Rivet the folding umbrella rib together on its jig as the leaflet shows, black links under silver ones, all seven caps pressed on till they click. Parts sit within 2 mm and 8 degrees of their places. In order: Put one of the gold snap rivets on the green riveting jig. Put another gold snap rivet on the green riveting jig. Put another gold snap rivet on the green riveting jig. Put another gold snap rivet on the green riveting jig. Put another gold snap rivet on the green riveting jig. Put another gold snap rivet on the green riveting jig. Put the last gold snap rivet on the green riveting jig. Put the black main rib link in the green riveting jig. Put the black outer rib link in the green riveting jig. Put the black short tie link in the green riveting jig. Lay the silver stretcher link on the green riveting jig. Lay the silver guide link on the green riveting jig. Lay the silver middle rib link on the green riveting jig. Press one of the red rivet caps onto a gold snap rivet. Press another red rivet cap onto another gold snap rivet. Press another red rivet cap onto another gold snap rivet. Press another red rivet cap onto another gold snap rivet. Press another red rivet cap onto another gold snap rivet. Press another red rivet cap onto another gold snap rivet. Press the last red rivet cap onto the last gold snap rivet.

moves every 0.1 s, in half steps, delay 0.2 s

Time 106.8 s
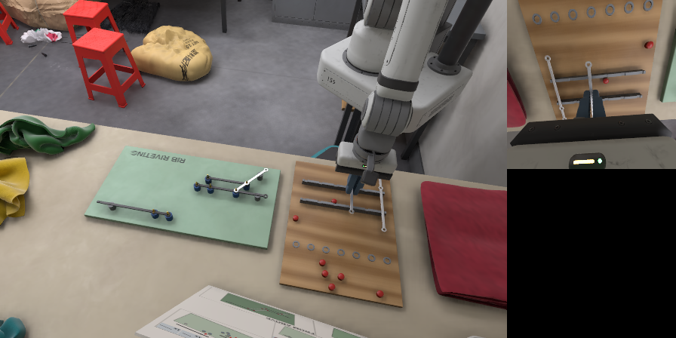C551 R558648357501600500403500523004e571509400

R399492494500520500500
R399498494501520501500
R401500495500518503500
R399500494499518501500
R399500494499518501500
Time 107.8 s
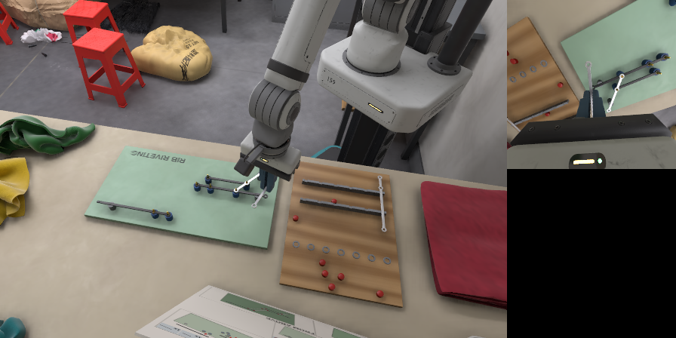C551 R506646354501600500416501554004e544518403

R399500494501518501500
R401500495499518501500
R406500495499518501500
R412504495499518501500
R430514496500518500500
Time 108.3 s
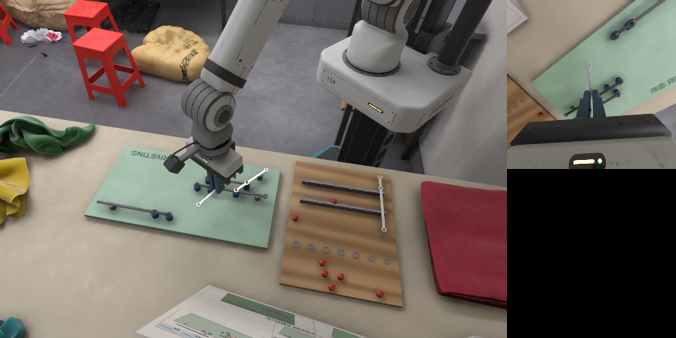C551 R480646353501600500426500567004e531528403

R453520498500514500500
R477518498500508503500
R492512500500504503500
R497506500
R500502500500502500500
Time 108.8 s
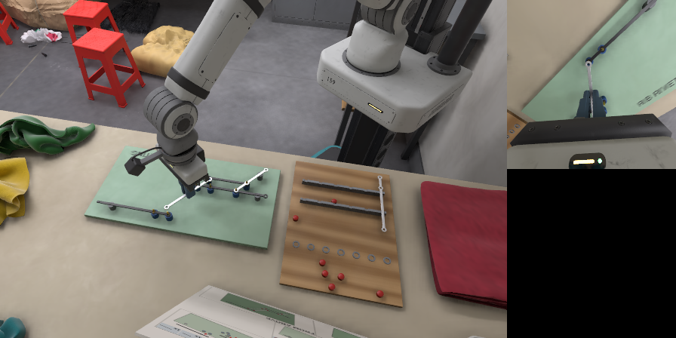C551 R468650352500600500434500575004e524536402

hold
hold
hold
R500508500
R500514500499500499500
R501516499
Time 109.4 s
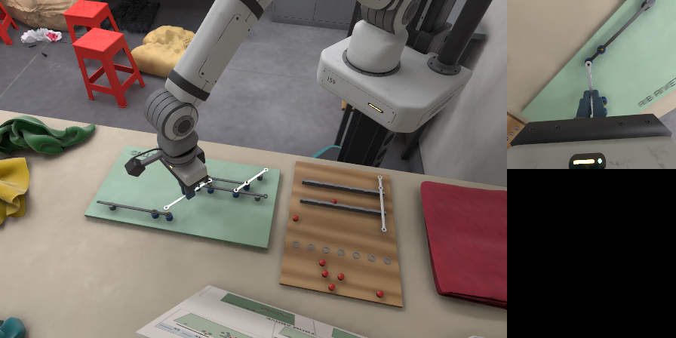C551 R468651352500600500434500575004e524537402

R500512500
R501510501
R500510500
R500510500
R500510500
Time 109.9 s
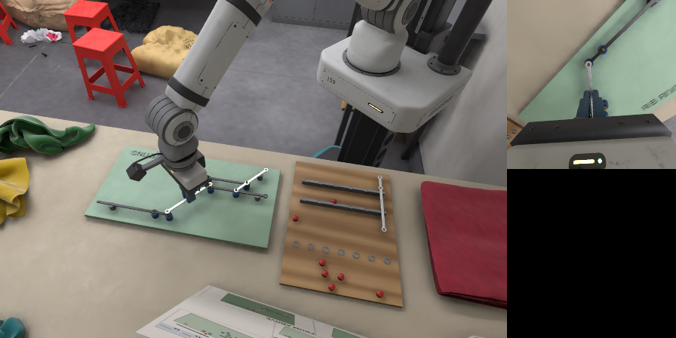C551 R468655352500600500434501575004e523539401

hold
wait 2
R500500500500500500510
R500500500500500500509
hold
hold
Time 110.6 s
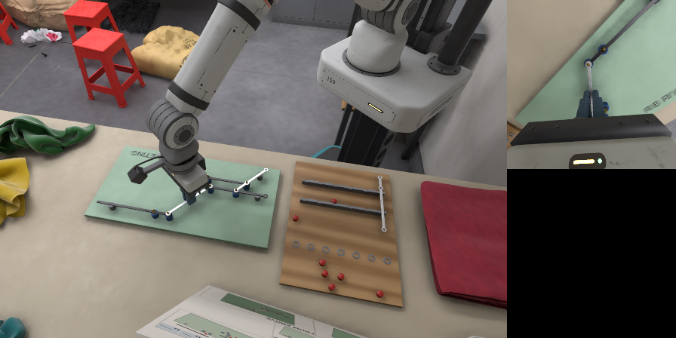C551 R468656352501600500434501575004e522540401

hold
R501500501
hold
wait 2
R500484500
R503468500500498500500
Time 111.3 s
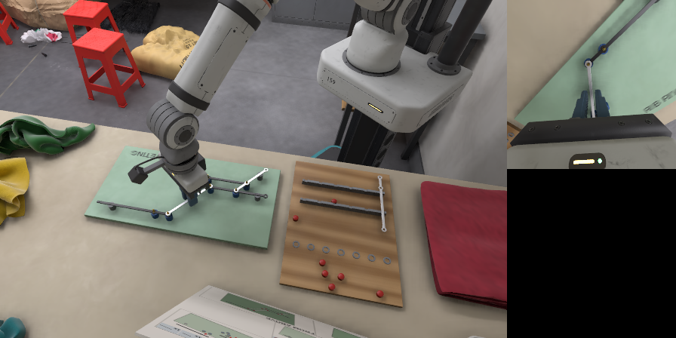C551 R469656352501600500434501575013e522540401

R520454499500496500500
R543452501500492500500
R572466502500488500500
R596484502500486500500
R605496502500484500500
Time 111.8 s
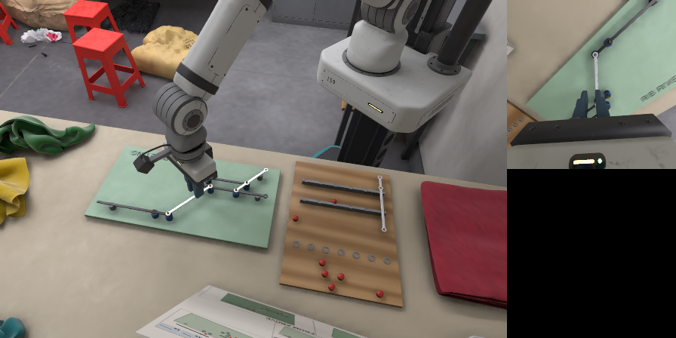C551 R477646352500600500430501571013e529530403

R608498502501482499500
R608498502501482499500
R608498502500484500500
R608500502500484500500
R606500503500482500500
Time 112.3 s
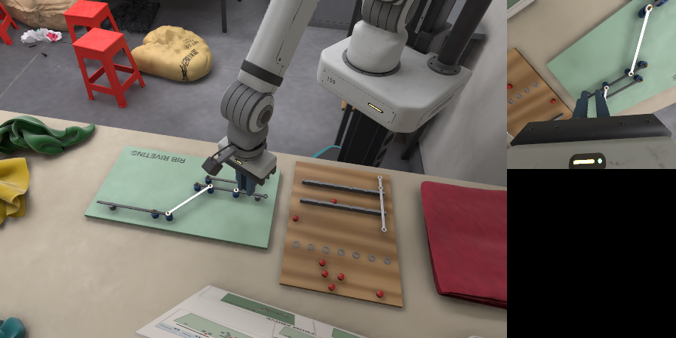C551 R506646353500600500420500560013e544518402

R606500503500482497500
R609498503500484497500
R609498503500484500500
R608500502500484500500
R608500502500484500500
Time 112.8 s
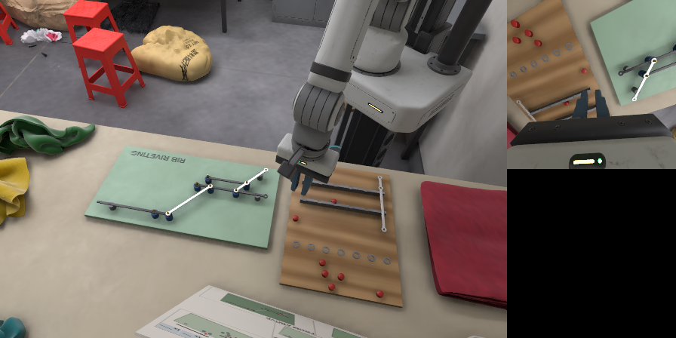C551 R536646353500600500411500546013e560511401

R606500503501482499500
R608500502500482497500
R606500503499484499500
R599506502500484500500
R588512502500484500500
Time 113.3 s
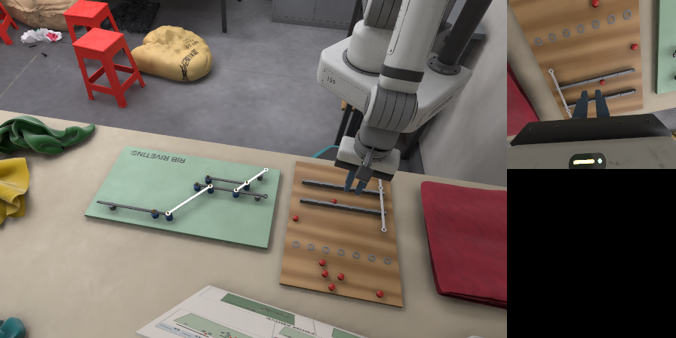C551 R565646354500600500405500532013e575508401

R562526500500486497500
R538532500500488497500
R517528499501492499500
R506516500500494500500
R501506501
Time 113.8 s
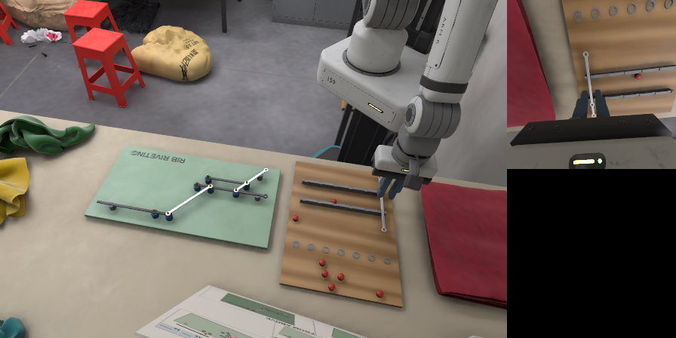C551 R579652354500600500402500520013e583511396

hold
hold
hold
hold
R500512500
R500524500
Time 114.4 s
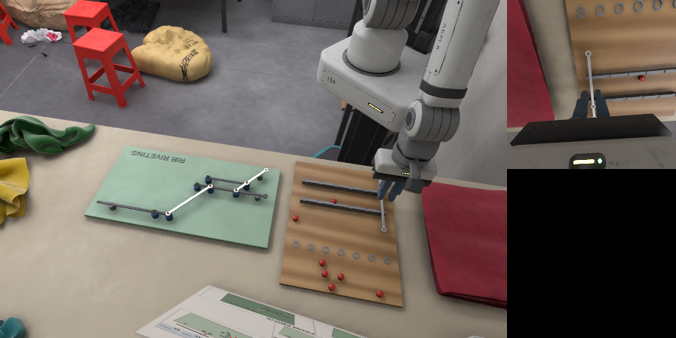C551 R580653354500600500402500519013e583511395

R499526499501500499500
R500518500
R500510500
R500504500
hold
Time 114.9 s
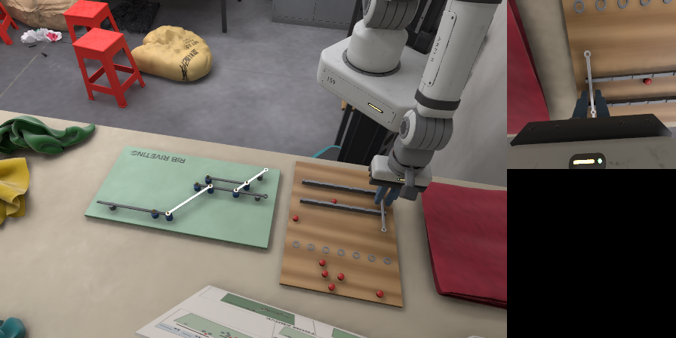C551 R580658354501600501402500518013e582514391

hold
R500500500500500500487
hold
hold
hold
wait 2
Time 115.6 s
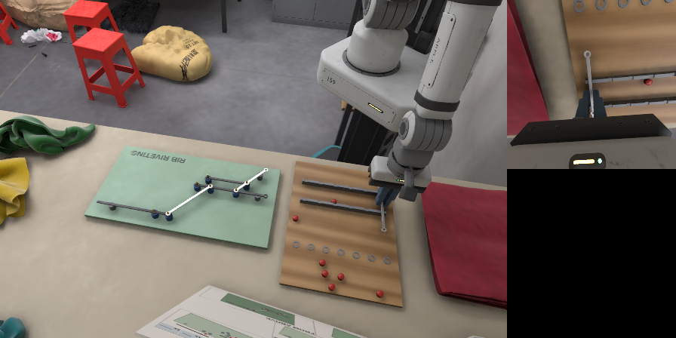C551 R579658354501600501402500519005e582515391

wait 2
R500484500
R499466501
R487448502500504500500
R472444501500508500500
R442458501500512500500
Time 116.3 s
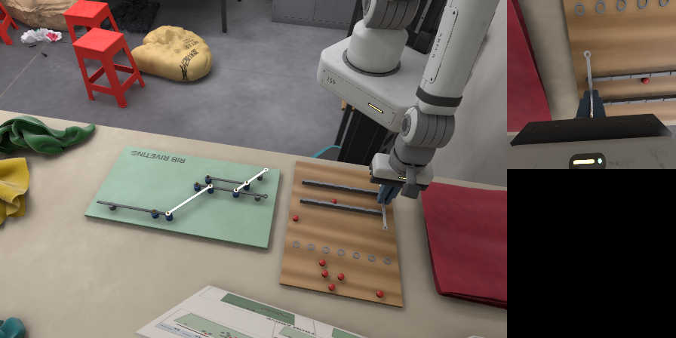C551 R578652354500600500402500520004e582510396

R414478502500514500500
R398492501500514500500
R398498501501514501500
R400500502500516503500
R398500501500516503500
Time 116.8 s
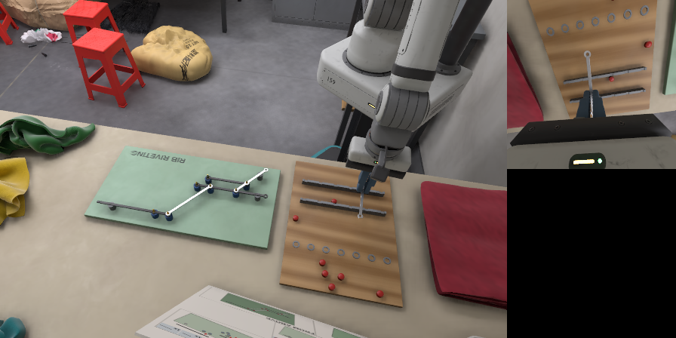C551 R557646355501600500405501531004e570508401

R397502502501516501500
R400502502500516500500
R400500502499514501500
R400498502500514503500
R398500501501516501500
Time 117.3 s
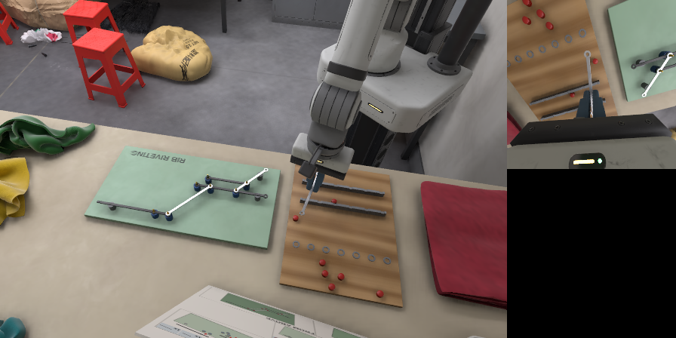C551 R532646355501600500410501544004e556512402

R398500501500516500500
R400500502499516501500
R400500502500516503500
R400500502501514501500
R400500502500514500500
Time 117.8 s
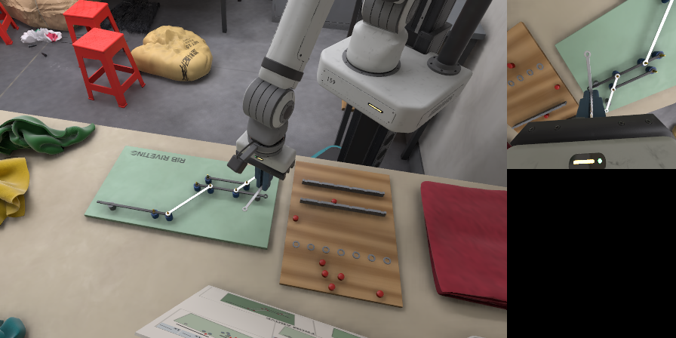C551 R504646356501600500418501557004e542519404

R400500502499516501500
R401500501499516501500
R404502501500516503500
R411504502501516501500
R432512503500514500500
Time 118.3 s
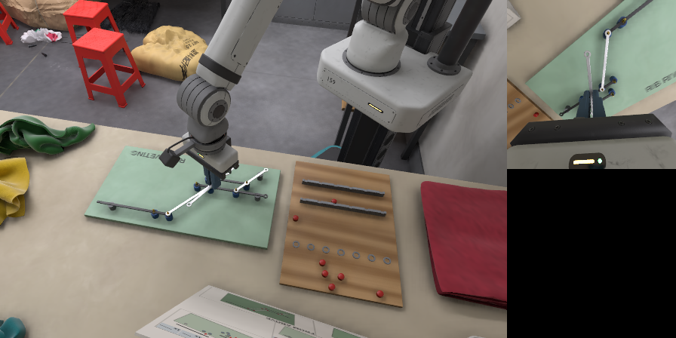C551 R477646356501600500426501568004e528529405

R452520502499510501500
R476520499499506501500
R492512500500504500500
R500506500
hold
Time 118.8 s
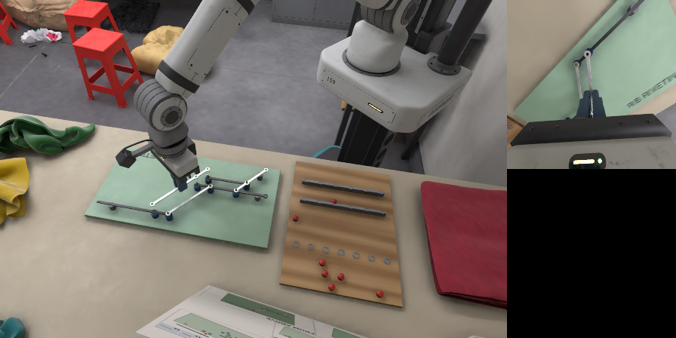C551 R463650357500600500434500575004e521537404

hold
R500498500
hold
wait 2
R500508500
R500514500
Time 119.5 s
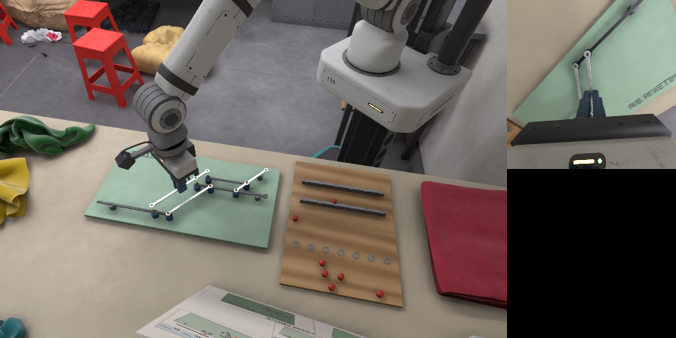C551 R463651356500600500434500575004e521537404

R500516500
R500512500
R500510500
R500510500
R500510500
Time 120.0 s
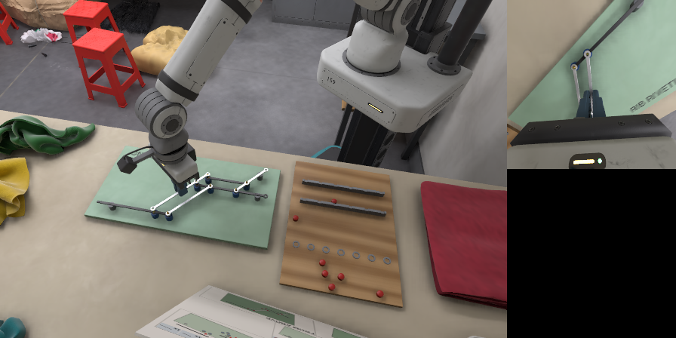C551 R463654356501600500434500575004e520540403

R501510501
hold
hold
hold
hold
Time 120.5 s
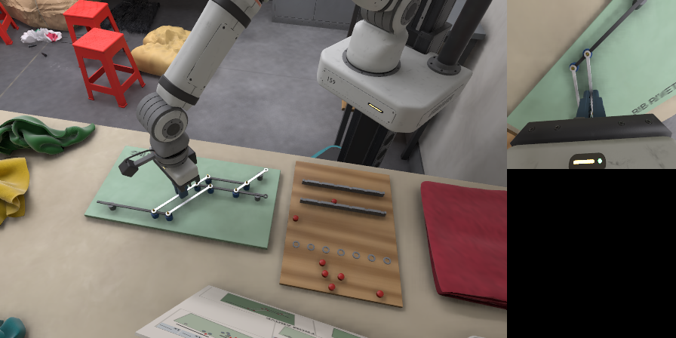C551 R463656357501600500434500575004e520541403

R500500500500500500510
R500500500500500500509
hold
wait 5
R500484500
R504468498500500500507
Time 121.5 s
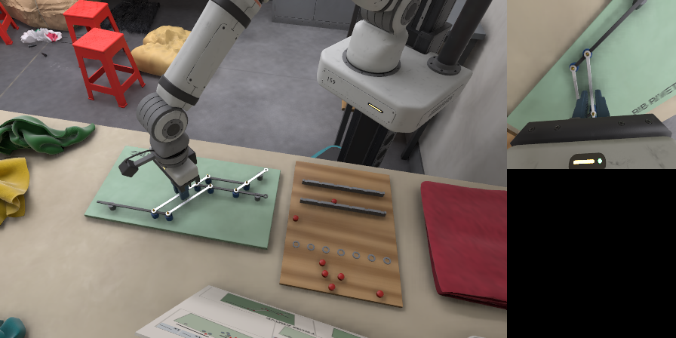C551 R463656356501600500434500575013e520541403

R520454496500504500500
R539452493500508500500
R565466489500512500500
R583486484500516500500
R590496482500518500500
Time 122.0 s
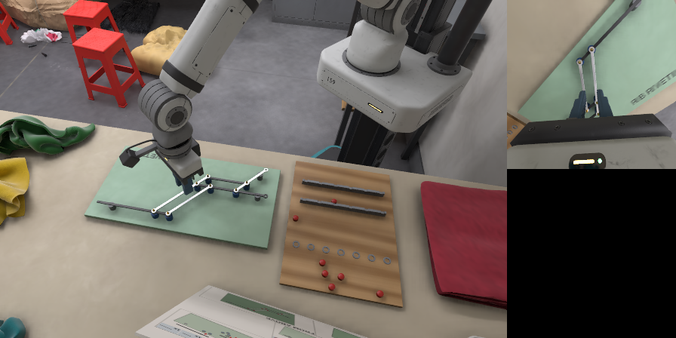C551 R469647355500600500437500578020e527531404

R590498482500520500500
R591498484499520499500
R591500484499518499500
R590500482500518500500
R590500482500518500500
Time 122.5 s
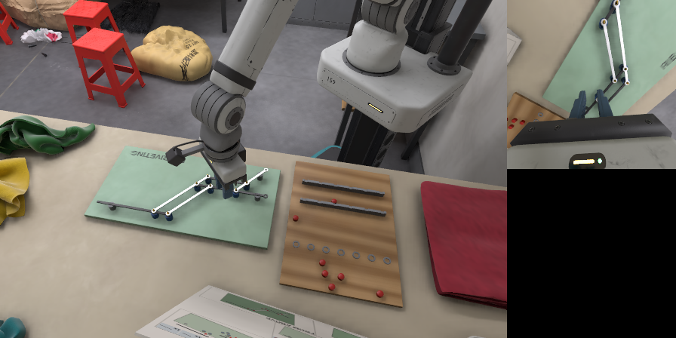C551 R493646351500600500452500588020e539523401

R590500482500518500500
R589500484500518500500
R589510484500518497500
R580520484500518497500
R556532489500516500500
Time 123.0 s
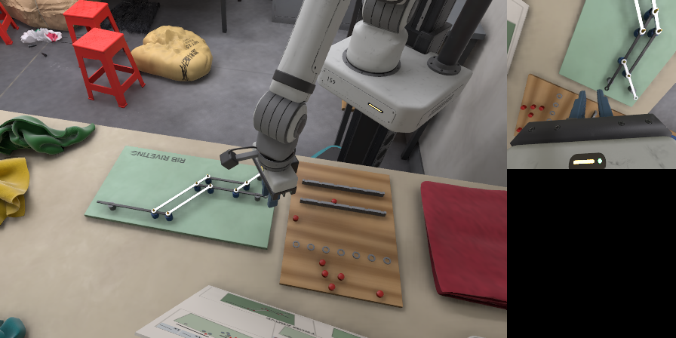C551 R520647346500600500469500595020e551518398

R532538495500512500500
R513530498499508499500
R503518500499506499500
R500506500
hold
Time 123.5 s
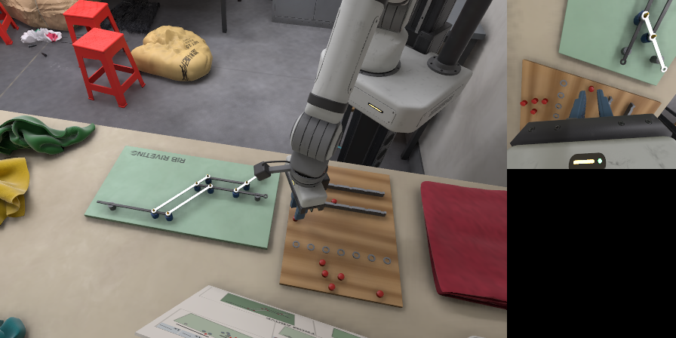C551 R528654344500600500479500598020e554521393

hold
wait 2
R500514500
R500528500501500499500
R500530500
R500520500
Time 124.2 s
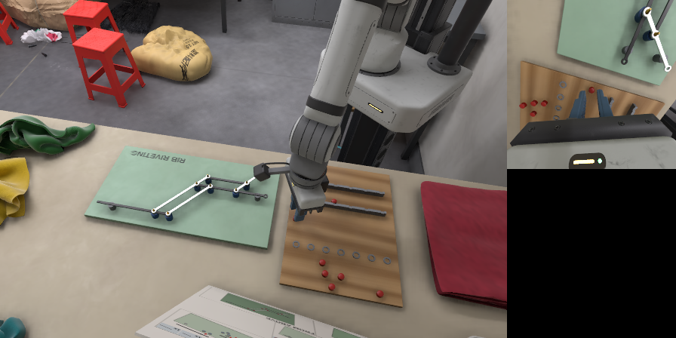C551 R529658344501600500480500598020e553523391

R501510501
R500506500
hold
R500500500
R501498501500500500480
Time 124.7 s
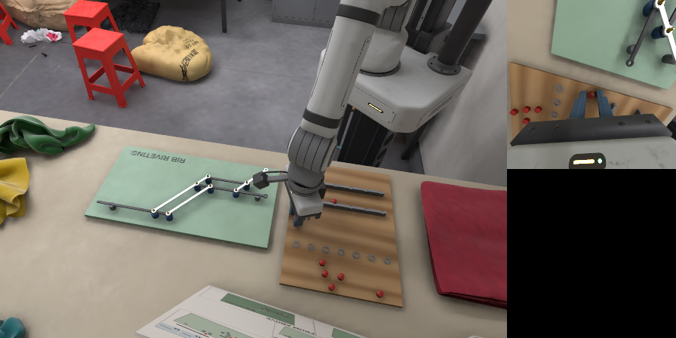C551 R528661344501600500480500598020e552525390

hold
hold
hold
hold
hold
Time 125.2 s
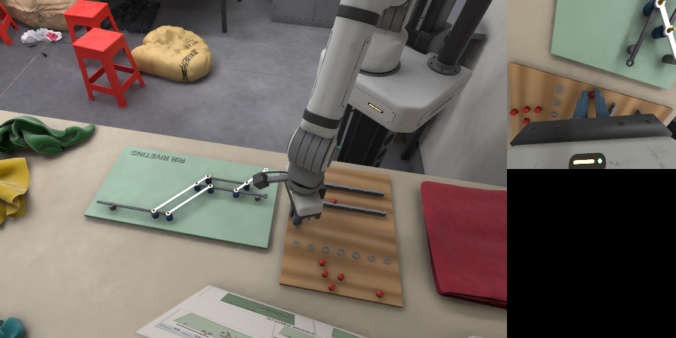C551 R529661344501600500480500598011e552525390

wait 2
R500484500
R499466501
R495446506500496500500
R486436509500492500500
R466446525500488500500
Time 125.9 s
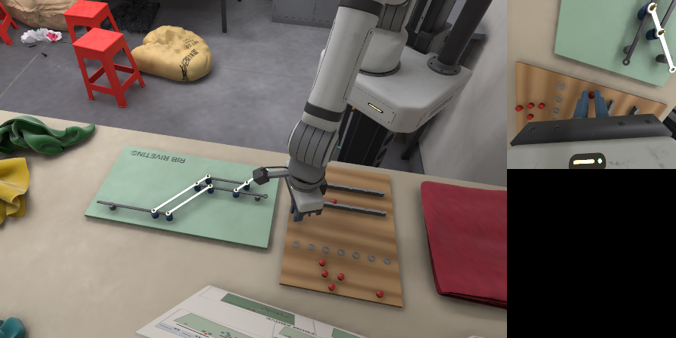C551 R528654344501600500479500598011e553521393

R445466542501486501500
R433486549501486501500
R431496551500484500500
R431500551500484500500
R433502549501486501500
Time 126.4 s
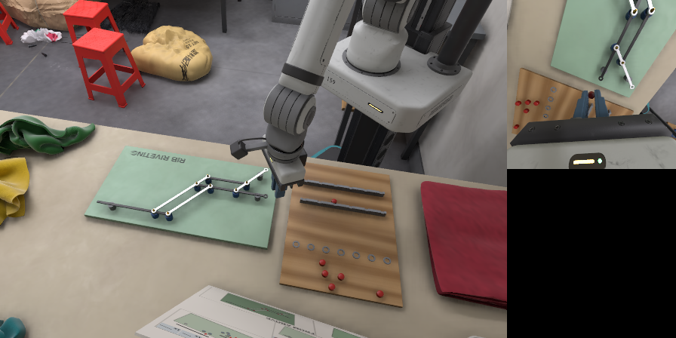C551 R514646355501600500466500594011e548516403

R445508542501486501500
R457512531500488500500
R475512518499492501500
R490510507
R499506501501498501500
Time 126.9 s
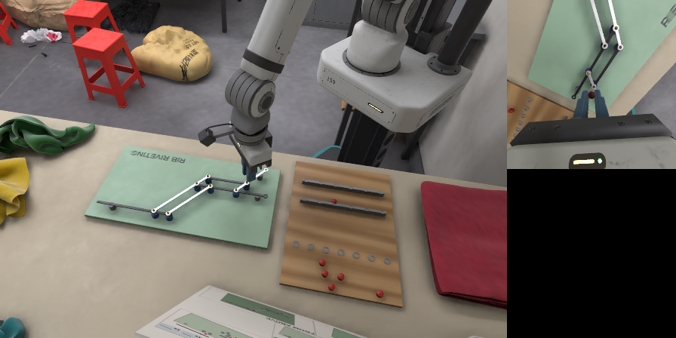C551 R501648365500600500455501589011e540517407

hold
hold
hold
hold
R501512501
R501524501499500499500
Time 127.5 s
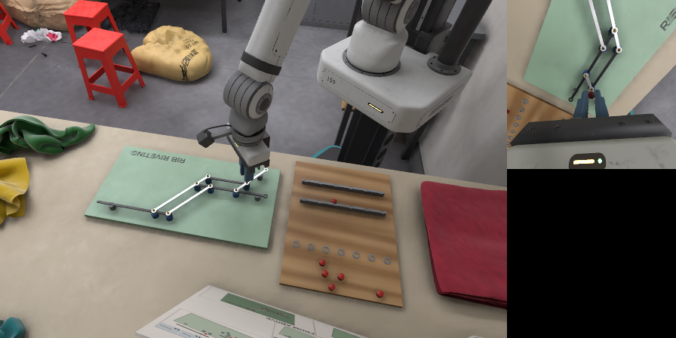C551 R501649365500600500455500589011e540518407

R500526500
R500520500
R500516500
R500514500
R500516500
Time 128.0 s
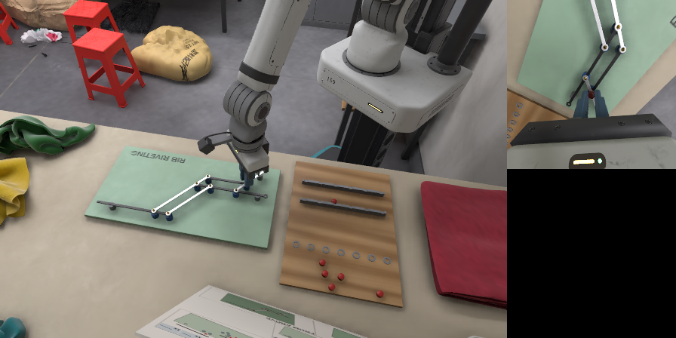C551 R501654365500600500455501589011e538521405

R501518501
R501518501
hold
hold
R501508501
R501500501501500499510
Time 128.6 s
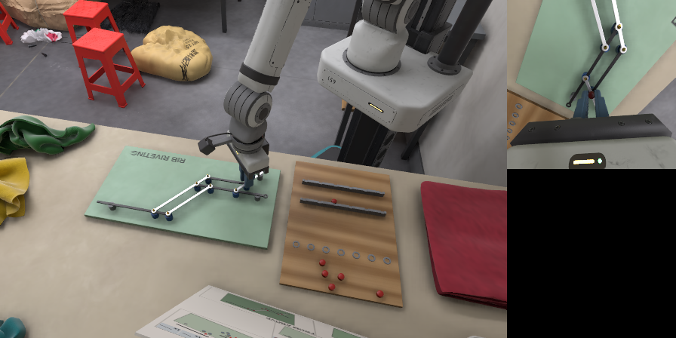C551 R501655365500600499455501589011e538521405

R501498501501500499509
hold
hold
hold
hold
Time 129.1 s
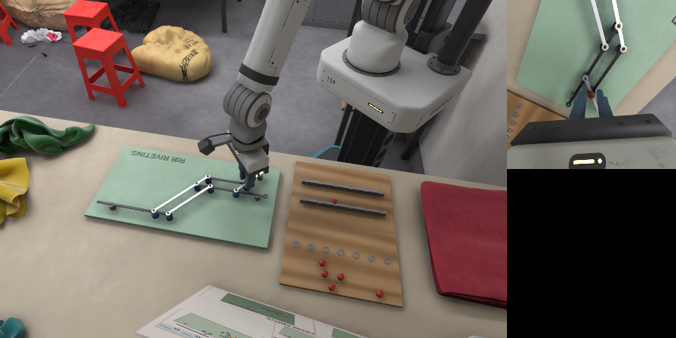C551 R501654365501600500455500589020e538521405

R500484500
R503468497
R516460482
R534464463
R550476443
R562490430
